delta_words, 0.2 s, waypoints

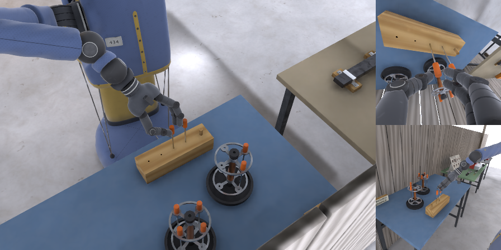R -66 1006 744, 61 77 -19, 60 -28 75, 22, tips 0 -23 177, 15 22 178, -15 22 178. Base. Camera 1214, -1 80 60, 100 1 0

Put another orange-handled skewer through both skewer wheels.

R left 1 down 3 tipaway 0 open 1t500501500i500500500m500500500 B500500500
